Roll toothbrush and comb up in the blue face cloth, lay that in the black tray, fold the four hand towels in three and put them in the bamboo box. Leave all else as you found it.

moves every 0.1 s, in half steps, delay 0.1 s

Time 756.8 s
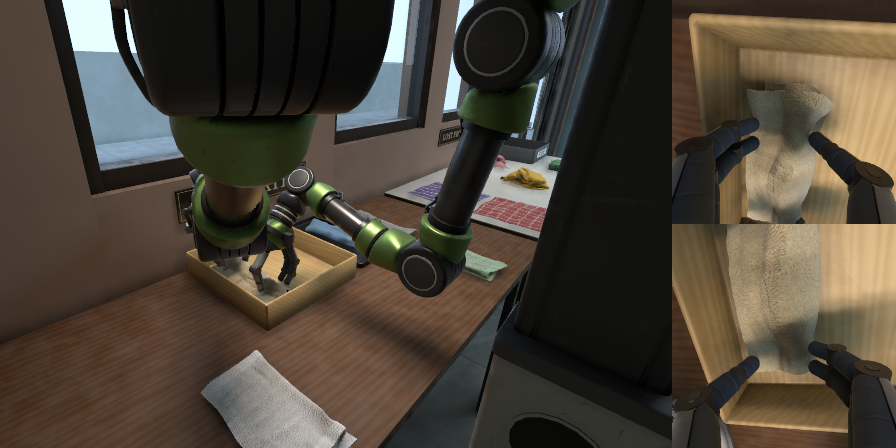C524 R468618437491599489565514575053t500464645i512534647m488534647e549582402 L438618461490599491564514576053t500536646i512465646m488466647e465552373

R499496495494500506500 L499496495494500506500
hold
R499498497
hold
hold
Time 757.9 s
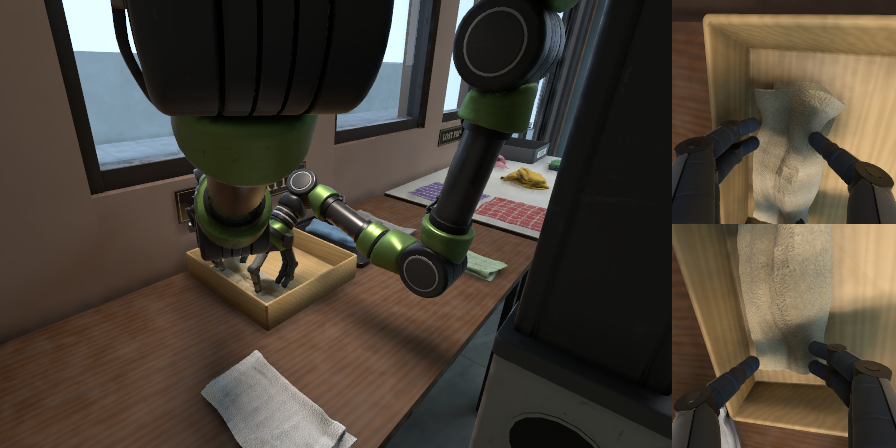C524 R466619435488598485564519574053t500464645i512535647m488534647e550583402 L437619459485598487564519575053t500536646i512465646m488466647e465553373

R499510497 L499510497
R501512498 L501512498
R502510501 L503510499
R503510502 L503508499
L503504499
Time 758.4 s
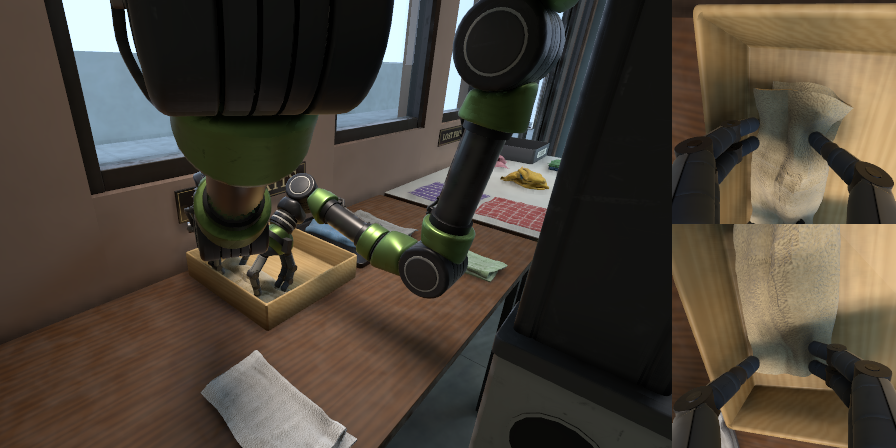C524 R466621435488598485564519574053t500464645i512535647m488534647e550583401 L437621459485598487563519575053t500536646i512465646m488466647e465552373

hold
Rm500501500 L501500498
hold
Lt500500499
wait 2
R499500497 L499500497
Rm500501499 L499502497
Ri500500499 L499504497t500501501
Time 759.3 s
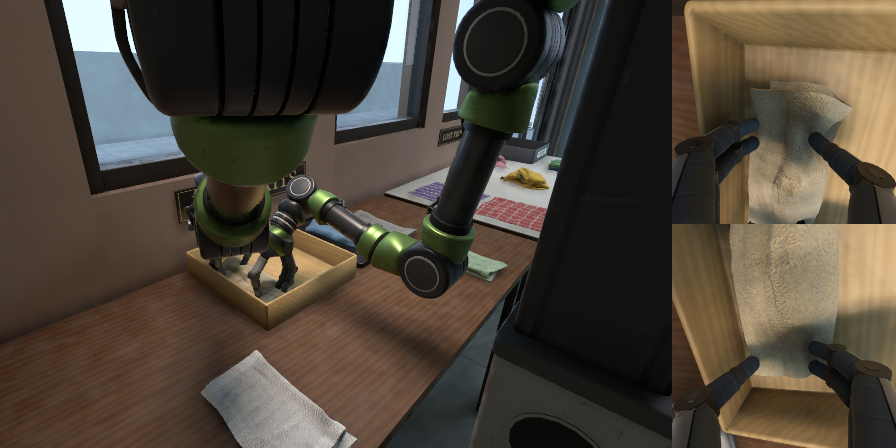C524 R467622435488598485564519575053t500464645i512535647m488534647e550583401 L437622459485598487564519575053t500535645i512465646m488466647e465552373

hold
R501500498m500502500 L500502496
Ri500501500 L500502496
hold
Rm500501501
hold
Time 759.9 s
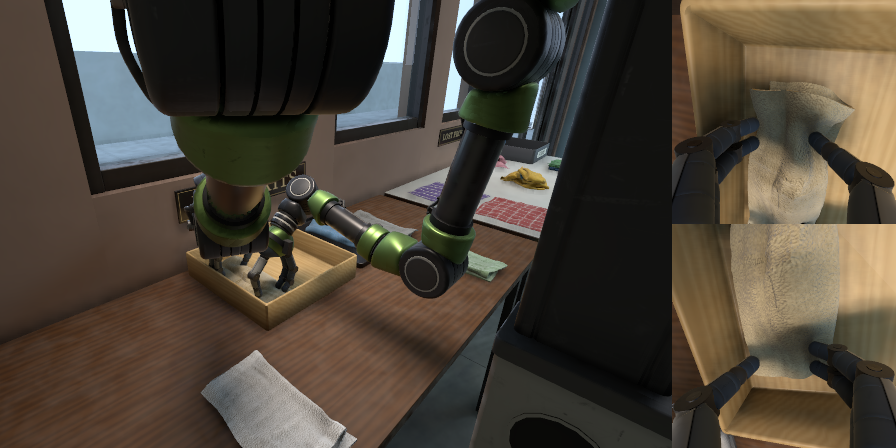C524 R467622435488598485564519575054t500464645i512535646m488535647e550583401 L437623459486598487564519575053t500536646i512465646m488466647e465552373

Ri500501501
hold
R503500499 L503500499
R505502503m500500501 L505502503
R507502504 L507502504t500501500
R508500507 L509502505
R508500507m500500499 L509502505
R508502507i500499500m500500499 L508502507
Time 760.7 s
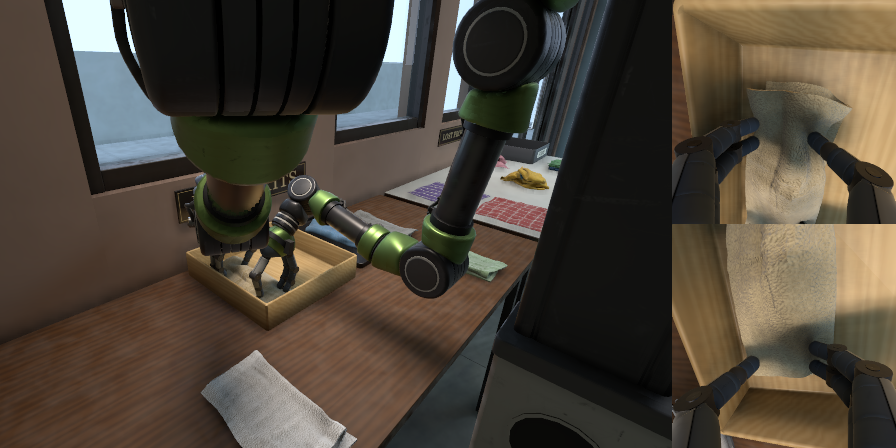C524 R467622436488598485564519575053t500464645i512535647m488535647e550583402 L438623460486598487564519575052t500534645i512465646m488466647e465551374

R506502506 L508502507t500503501
R506502506 L508502507t500504501
R508500507 L510502506
R508500507i500501500 L510502506t500505500
R508502507 L510502506
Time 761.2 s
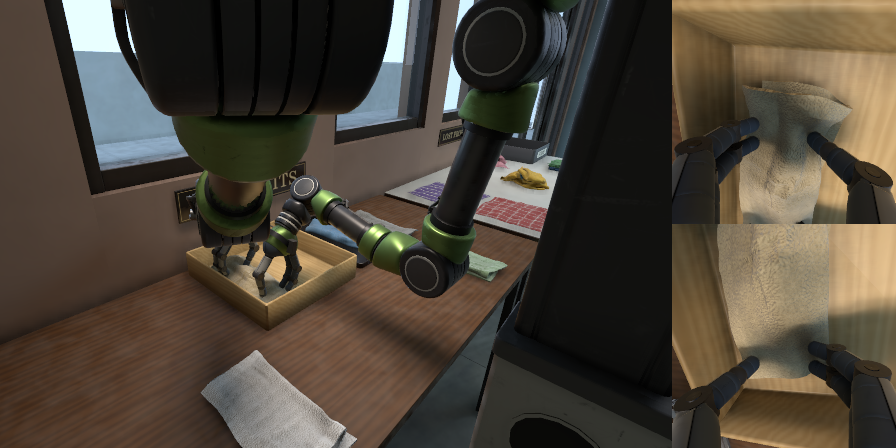C524 R469623438488598485564519575052t500464645i512534647m488534646e551583402 L439623462486598487563519575051t500534645i512465646m488466647e465548377

R508502507 L509502505
R508502507m500501500 L509502505t500505501
R506500506 L509502505
R506500506 L509502505t500505501
R506502506 L509504505
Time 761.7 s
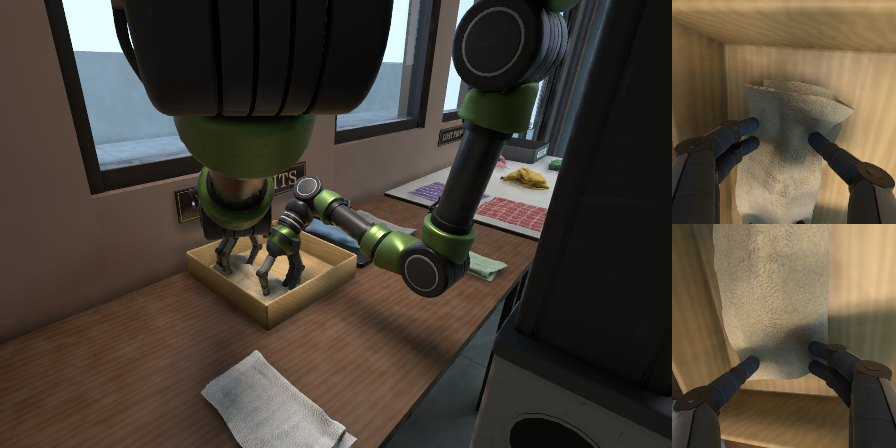C524 R470623440488598485564519574053t500464645i512534647m488534646e551583402 L441624464486598487564519575053t500535645i512465646m488466647e466546378

Rm500502501
hold
Lt500505501
hold
Rm500501500
R500498500 L503502495
R500494500501500498500 L502498497500500500500t500506501
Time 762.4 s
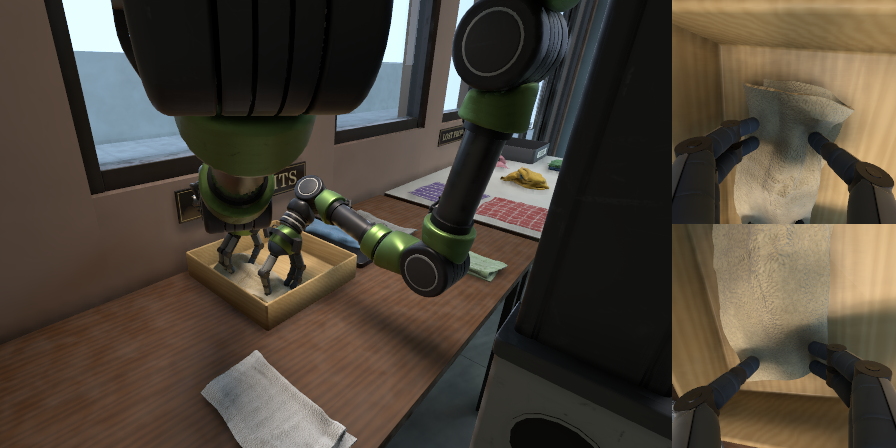C524 R471623441488598485564519575053t500464645i512534647m488535647e551583402 L441624465486598488564519575053t500535645i512465646m488466647e466545379

R501488498502500497500 L502492497503500499500
R499480497505500496500 L501484498505500499500
R500472496508500495500 L499478497507500497500
R499466495510500492500m500499500 L497470498509500493500t500502500
R500462493510500492500 L497464498511500493500t500499500
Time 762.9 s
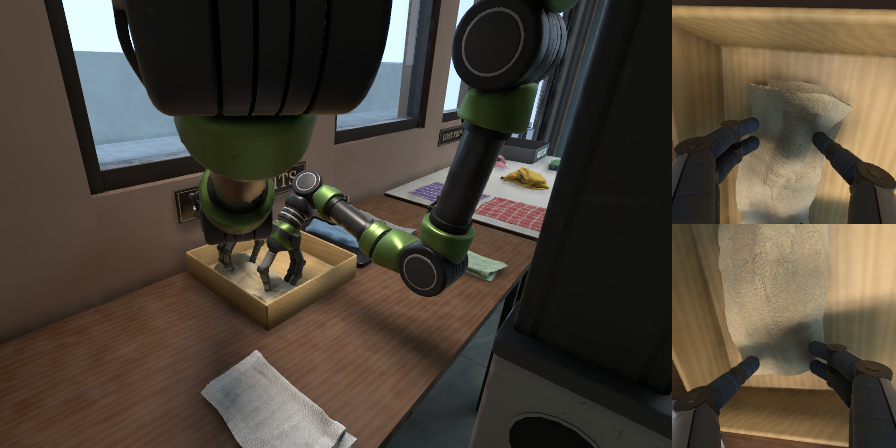C524 R471620441491599488564515575053t500464645i512535647m488535647e550583402 L442621466487599491564515575058t500540646i512465646m488466647e466548377

R499464495510500492500 L497466498510500494500t500496499
R499466495509500493500 L499468497510500494500
R499472495507500492500 L499474497508500495500t500496499
R499480497 L499482497t500498500
R499488497504500498500 L498488499504500498500
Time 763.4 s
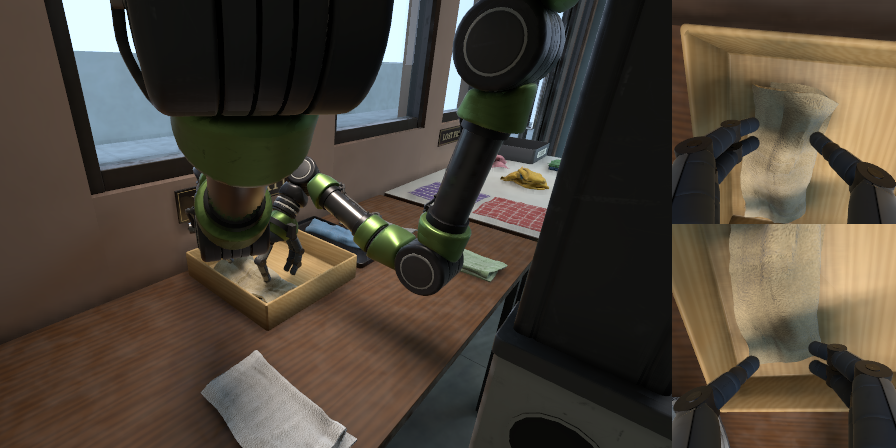C524 R471613440496600495565506576053t500464645i512535647m488535647e548582403 L441615466492600498564507576054t500536645i512465646m488466647e466552373

hold
hold
hold
hold
L504502500501500498500
L508504502502500497500
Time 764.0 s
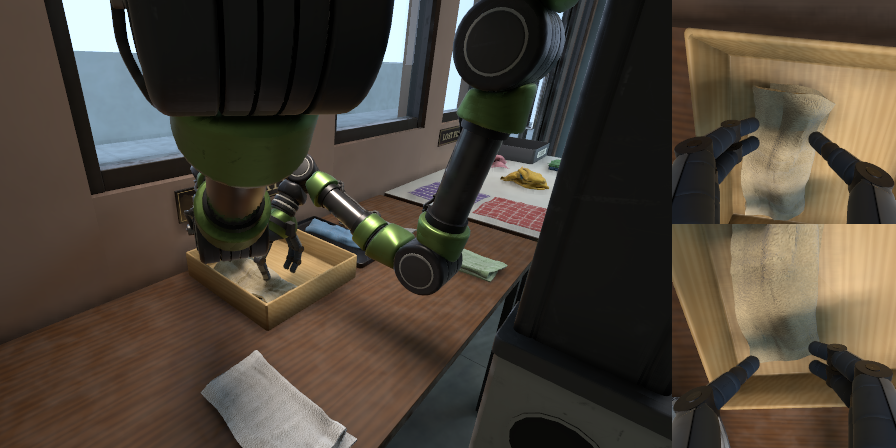C524 R471612440497600496565505576053t500464645i512535647m488535647e548582403 L441614466493600499564506576053t500536646i512465646m488466647e465553372

L511508504506502494500
L513508505507502492500
L515512506509500489500
L515512509510500487500
L515516509510500487500
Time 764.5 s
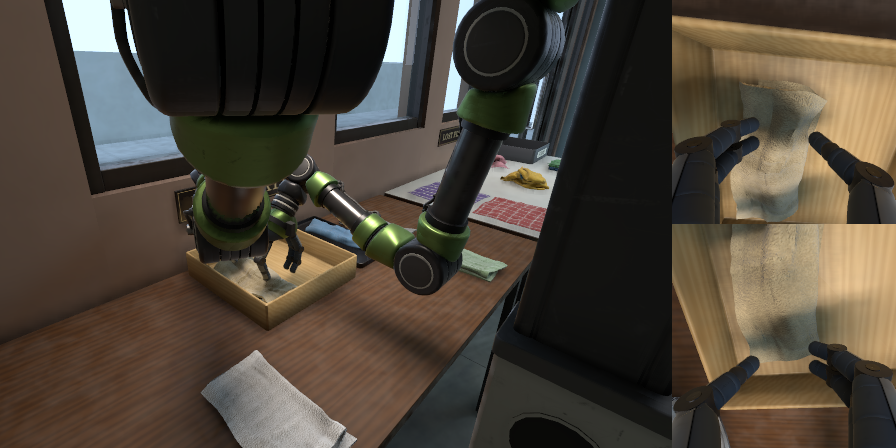C524 R471612440497600496565505576053t500464645i512535647m488535647e548582403 L443616468498600503565499576053t500536646i512465646m488466647e465553372

L515516506512500488500
L511518502
L505520499505500496500
L502520497
L500518496
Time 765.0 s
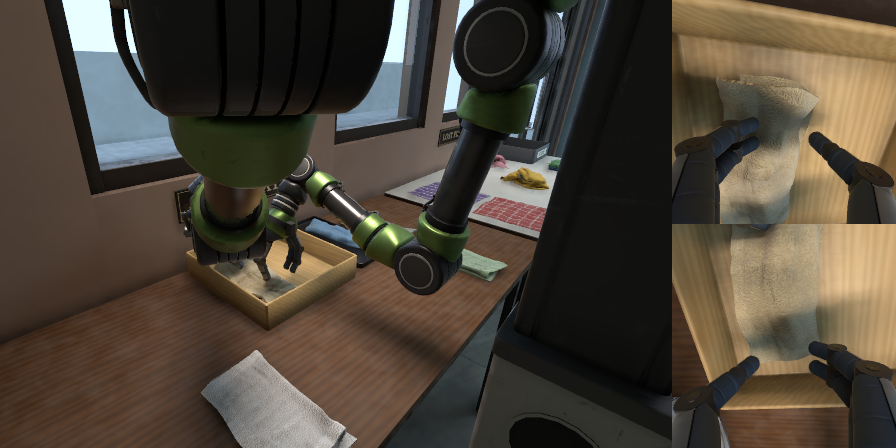C524 R471612440497600496565505576053t500464645i512535647m488535647e548582403 L446621469505599509565490576053t500536646i512465646m488466647e464553372

L499512495
hold
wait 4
L501500498
Li500500501
hold
